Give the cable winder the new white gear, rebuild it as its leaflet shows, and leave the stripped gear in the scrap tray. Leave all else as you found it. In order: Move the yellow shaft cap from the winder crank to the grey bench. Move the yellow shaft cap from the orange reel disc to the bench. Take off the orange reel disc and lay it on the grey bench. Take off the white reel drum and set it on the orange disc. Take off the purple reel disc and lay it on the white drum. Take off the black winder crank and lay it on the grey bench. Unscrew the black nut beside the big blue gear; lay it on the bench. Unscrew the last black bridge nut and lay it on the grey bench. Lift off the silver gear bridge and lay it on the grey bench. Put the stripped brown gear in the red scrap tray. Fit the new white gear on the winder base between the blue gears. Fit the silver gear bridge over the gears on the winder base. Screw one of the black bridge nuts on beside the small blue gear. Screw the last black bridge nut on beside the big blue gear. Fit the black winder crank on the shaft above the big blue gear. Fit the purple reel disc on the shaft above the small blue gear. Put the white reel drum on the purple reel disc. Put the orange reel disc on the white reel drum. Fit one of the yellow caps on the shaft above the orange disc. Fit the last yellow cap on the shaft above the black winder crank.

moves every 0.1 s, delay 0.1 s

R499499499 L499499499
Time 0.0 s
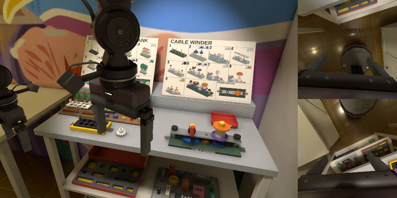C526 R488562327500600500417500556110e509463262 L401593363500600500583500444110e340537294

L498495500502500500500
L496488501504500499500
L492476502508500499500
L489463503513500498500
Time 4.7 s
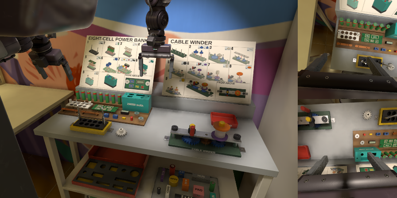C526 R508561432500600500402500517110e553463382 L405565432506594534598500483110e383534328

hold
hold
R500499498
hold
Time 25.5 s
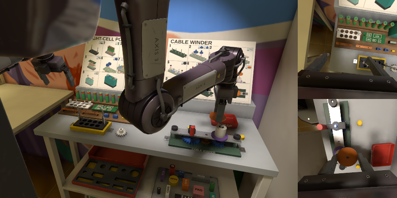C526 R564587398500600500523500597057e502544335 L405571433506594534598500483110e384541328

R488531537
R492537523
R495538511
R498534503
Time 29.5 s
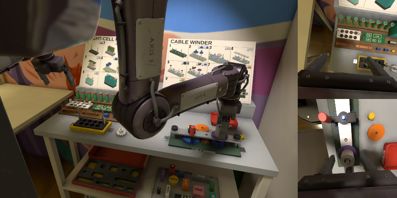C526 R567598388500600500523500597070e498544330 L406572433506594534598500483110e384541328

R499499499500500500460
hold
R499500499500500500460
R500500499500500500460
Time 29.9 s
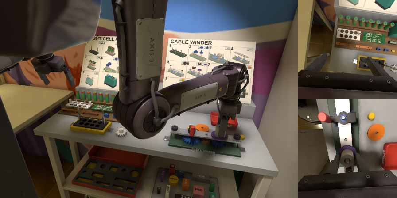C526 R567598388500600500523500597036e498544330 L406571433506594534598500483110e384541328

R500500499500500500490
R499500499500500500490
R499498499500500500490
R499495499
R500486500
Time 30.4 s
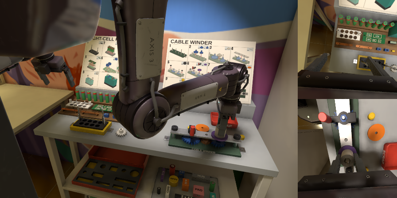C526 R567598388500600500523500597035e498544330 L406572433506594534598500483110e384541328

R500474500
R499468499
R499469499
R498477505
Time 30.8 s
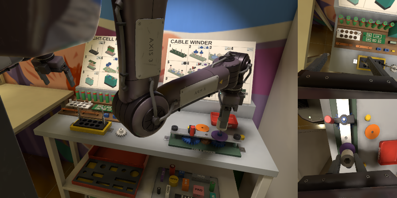C526 R567588388500600500523500597035e497544331 L406571433506594534598500483110e384541328

R495489515
R491502530
R486513546
R485525550501500499500
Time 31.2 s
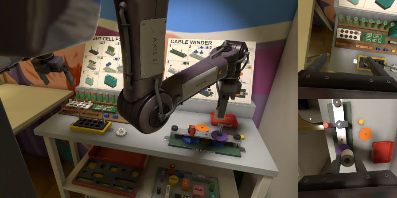C526 R565583395499600499523501597035e501544335 L405571433506594534598500483110e384541328

R487536544
R490541531
R494538516
R497531505
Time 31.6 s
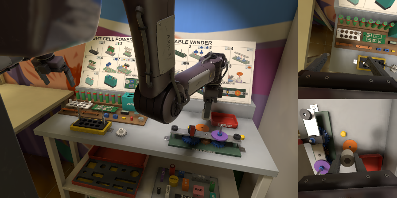C526 R560598415500600499523501597035e508543341 L406572433506594534598500483110e384541328

R498522501
R499514500
R500506499
R499502499
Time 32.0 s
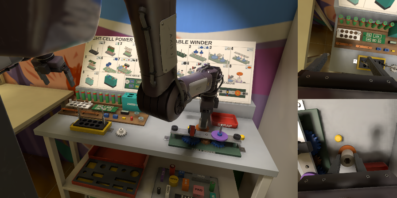C526 R560609416500600500523500597035e509543342 L406571433506594534598500483110e384541328

R499500499
hold
hold
R499500499500500500535
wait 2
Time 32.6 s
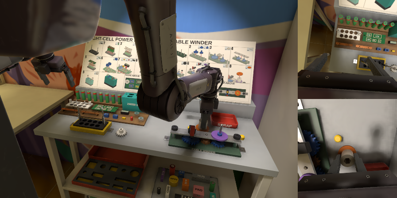C526 R560609416500600500523500597035e509543342 L406572433506594534598500483110e384541328

hold
hold
hold
R500497499
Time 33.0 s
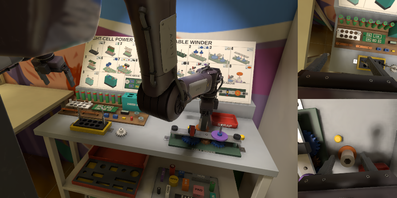C526 R560610416500600500523500597070e509543342 L406571433506594534598500483110e384541328

R500495499
R499487499
R499475498
R502464491
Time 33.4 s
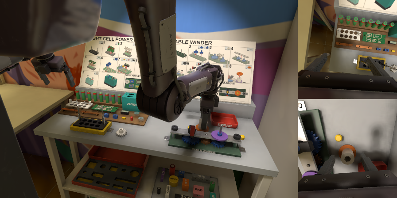C526 R560605416500600500523500597070e509543342 L406571433506594534598500483110e384541328

R506456478
R510458463
R513468449e482503485
R514488448
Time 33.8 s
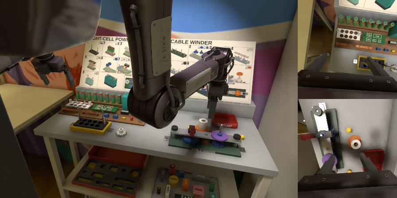C526 R563588404500600501523499597070e504544337 L405572433506594534598500483110e384541328

R512512457
R508527472
R503533486
R501531495
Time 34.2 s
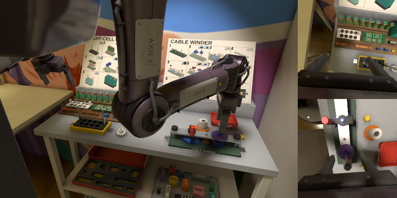C526 R566594388500600500523500597070e497544331 L405571433506594534598500483110e384541328

R500524498
R500515498
R499507499
hold
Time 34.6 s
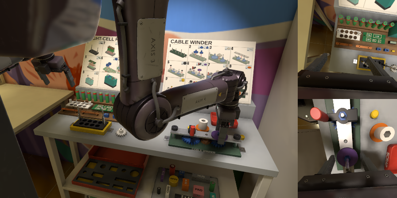C526 R567604388500600500523500597070e498544329 L406571433506594534598500483110e384541328

hold
R500499500
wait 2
R499499499500500500460
R499499499500500500460
R499500499500500500460
hold
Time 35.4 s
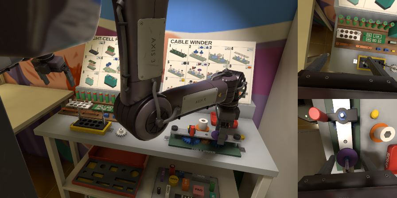C526 R567604388500600500523500597070e499544329 L406571433506594534598500483110e384541328

R500499499500500500460
R500499499500500500490
R499498499500500500490
R499495499500500500490
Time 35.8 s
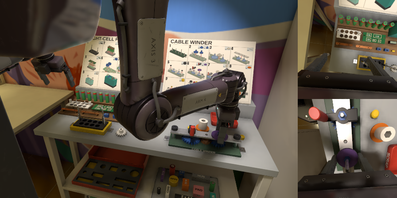C526 R567604388500600500523500597057e499544329 L406572433506594534598500483110e384541328

R499487499
R500476499
R499468499
R499464499
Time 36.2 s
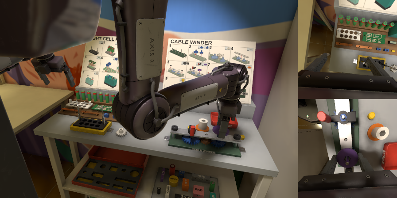C526 R567597388500600500523500597057e498544329 L406571433506594534598500483110e384541328

R499470502
R498483506
R494493518
R489499535
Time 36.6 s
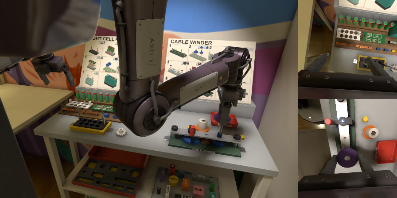C526 R566586390500600500523500597057e498544332 L405571433506594534598500483110e384541328

R486508547
R486521550
R488529541
R491531527
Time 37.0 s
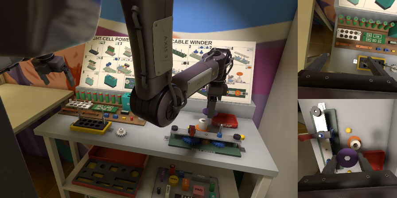C526 R561593411500600499523501597057e506544338 L406572433506594534598500483110e384541328

R494528514
R497522505
R499514501
R499507499
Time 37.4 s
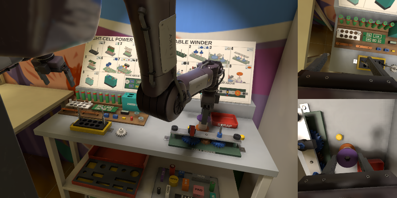C526 R560604417500600500523500597057e509543342 L406571433506594534598500483110e384541328

R499502499
hold
hold
R500499499500500500513
hold
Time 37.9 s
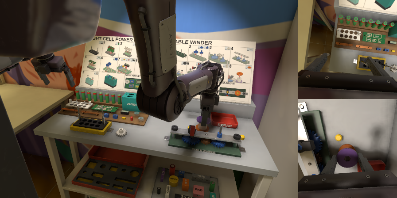C526 R560605417500600500523500597057e509543342 L406572433506594534598500483110e384541328

hold
hold
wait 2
R499498499
R499494499
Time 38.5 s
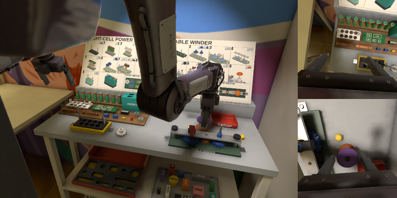C526 R560605417500600500523500597070e509543342 L406571433506594534598500483110e384541328

R499488499
R499481499
R497482496500506500500
R493490490500516500500
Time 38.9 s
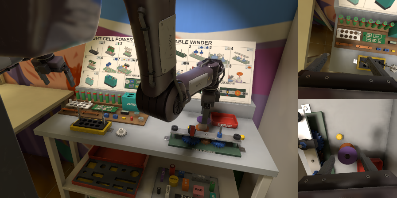C526 R560600417500600500523500597070e508543342 L406571433506594534598500483110e384541328

R489496483500529500500
R484498477500543500500
R481499473500550500500
R480500471500552500500
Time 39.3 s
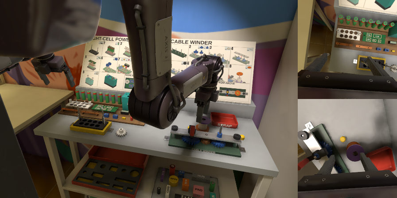C526 R555598410500600500562500578070e504544335 L406572433506594534598500483110e384541328

R480500472500552500500
R481500474500550500500e491498474
R484500477500543500500e493498478
R489500483499531500500e497498485
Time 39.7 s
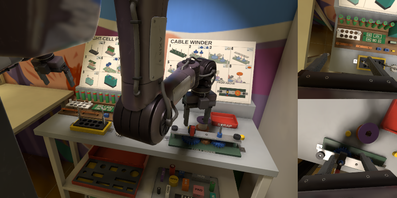C526 R546598398500600501599500510070e499544322 L405571433506594534598500483110e384541328

R493504490499519500500e498499493
R497510495500508500500e495500500
R499512498500502500500
R500508499
